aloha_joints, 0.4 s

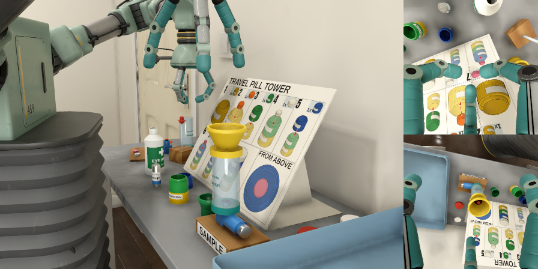R joints 119 42 -82 108 -112 138 110, 401 -200 324, 0 0 -100, 0 100 0, 142, tips 0 -82 147, 71 41 147, -71 41 147. L joints 119 46 -105 117 -103 105 152, 421 212 204, 0 0 -100, -46 89 0, 28, tips 0 22 133, 19 -11 133, -19 -11 133. Torso joints 335. Base. Camera 346 -762 340, 11 97 -22, 99 -11 0
[2.082, 0.797, -1.833, 2.040, -1.793, 1.833, 2.655, 0.20, 0.000, 0.022, 0.133, 0.019, -0.011, 0.133, -0.019, -0.011, 0.133, 2.076, 0.737, -1.437, 1.888, -1.961, 2.405, 1.917, 1.00, 0.000, -0.082, 0.147, 0.071, 0.041, 0.147, -0.071, 0.041, 0.147, 0.335, 0.000, 0.000, 0.000]

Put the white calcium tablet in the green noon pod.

[2.082, 0.792, -1.832, 2.039, -1.792, 1.833, 2.657, 0.20, 0.000, 0.022, 0.133, 0.019, -0.011, 0.132, -0.019, -0.012, 0.132, 2.076, 0.742, -1.438, 1.889, -1.962, 2.405, 1.913, 1.00, 0.000, -0.082, 0.147, 0.071, 0.041, 0.147, -0.071, 0.041, 0.147, 0.335, 0.005, -0.033, 0.116]
